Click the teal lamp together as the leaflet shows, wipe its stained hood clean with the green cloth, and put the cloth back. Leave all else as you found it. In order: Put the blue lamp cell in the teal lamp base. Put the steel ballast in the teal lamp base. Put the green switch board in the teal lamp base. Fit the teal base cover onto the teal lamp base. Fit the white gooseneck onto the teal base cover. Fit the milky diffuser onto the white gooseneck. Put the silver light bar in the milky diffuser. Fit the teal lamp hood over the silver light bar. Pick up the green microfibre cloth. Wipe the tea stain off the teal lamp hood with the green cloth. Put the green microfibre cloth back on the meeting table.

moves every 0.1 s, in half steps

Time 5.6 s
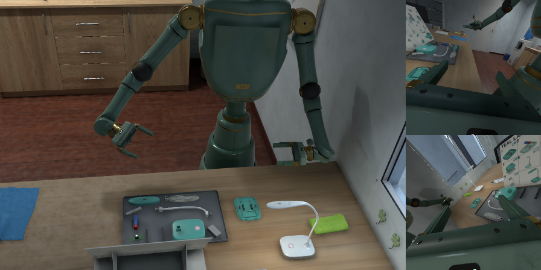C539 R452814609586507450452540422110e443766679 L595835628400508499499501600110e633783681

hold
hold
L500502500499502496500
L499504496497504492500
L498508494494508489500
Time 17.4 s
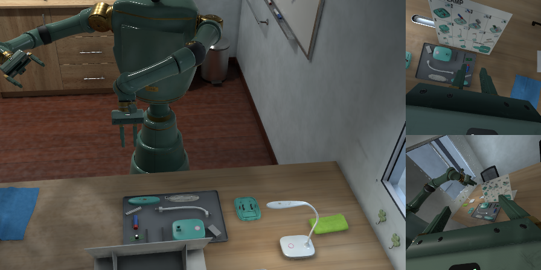C539 R342747630578507438441540430110e325755730 L447773557508587451401501485031e499714627

R500542500e501546497 L500542500e504540492
R500542500e501546497 L503542501e506540492
R503542501e501546497 L503542501e506540492
R503540501e501546497 L500542500e504540492
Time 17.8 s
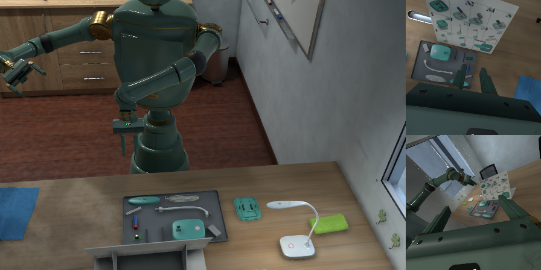C539 R342757630578507438441540430110e326765730 L447783557508586451401501485031e500723625

R500540500e503546497 L500540500e504538492
R500538500e503542497 L500538500e504536492
R500536500e501538497 L501536502e504534492
R501536502e501540497 L501536502e504534492
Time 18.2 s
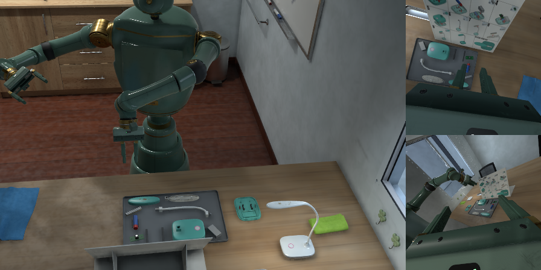C539 R341766629578507438441540430110e326775729 L447792557508587451401501485031e501731623

R501536502e501542497 L500536500e503534490
R500536500e501542497 L500536500e505536490
R502536499502500499500e501542497 L502536499e505536490
R503540501e503544497 L500540500e505538490
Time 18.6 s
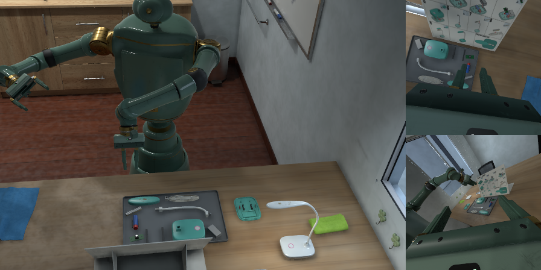C539 R341775629578507438441541430110e327784729 L447800557508587451401501485031e502739621

R501536502e503542497 L501538502502500499500e505536490
R500536500e501540497 L501536502e505534490
R500540500e503544497 L500540500e506536487
R500540500e503546497 L502542499e506538487
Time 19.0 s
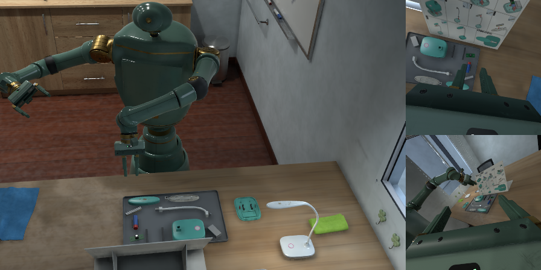C539 R341784629578507438441541431110e327794728 L447809557509587451401501485031e503747619

R500538500e502544495 L500538500e506536487
R501536502e503544497 L500536500e506536487
R503540501e503546497 L501540502e506536487
R502542499e503548497 L501544502e507540485
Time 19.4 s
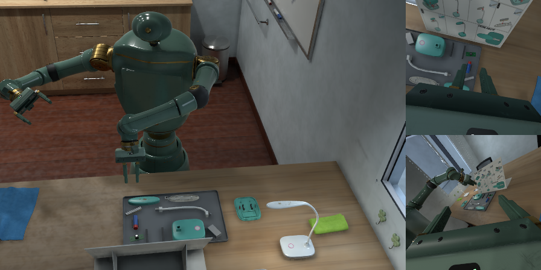C539 R341793629578507438441541431110e328804728 L447818557509587451401501485031e504755616

R500542500e504548494 L500544500e507542485
R500538500e503544497 L502538499e507536485
R501540502e503546497 L501540502e507538485
R501542502e505550496 L501542502e507540485
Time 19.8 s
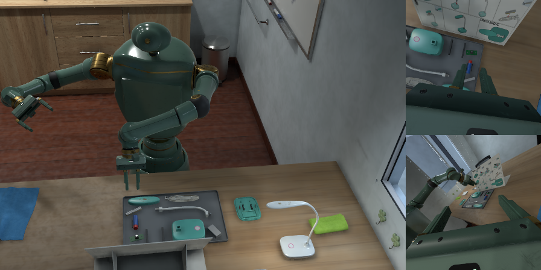C539 R341802629578507438441541431110e329815727 L447828557509587451401501485031e506764612

R500542500e505548496 L500542500e507540483
R501542502e505548496 L500542500e507540483
R501544502e507550495 L500542500e507542483
R503542501e506548494 L500540500e507540483
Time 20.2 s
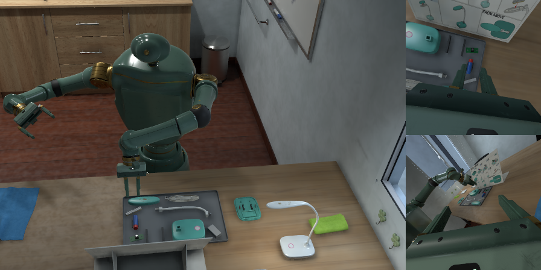C539 R341812629578508438441541431110e330826726 L447838557509587451401501485031e507773609

R503538501e504544494 L500538500e507538483
R501538502e504544494 L501538502e507538483
R501538502e506546494 L501538502500500500500e507538483
R501536502e506544494 L501536502e507536483
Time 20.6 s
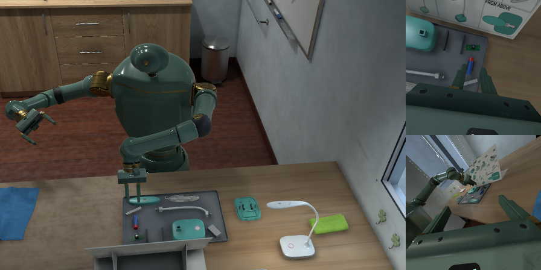C539 R341821629578507438441541431110e332836725 L447846557508587451401501485031e508782605

R501530502e504542494 L503530501e507532485
R501524502e502538493 L501522502498500501500e505528485
R501516502498500501500e502528495 L501514502e505520490
R501508502e503518497 L500506500e502512495
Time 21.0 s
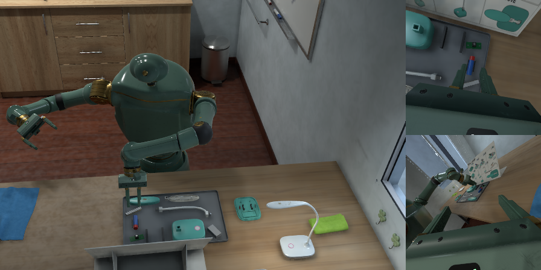C539 R341826629578507438441541431110e332844724 L447852557508587451401501485031e510788602

R501502504
L501502502
hold
hold
hold
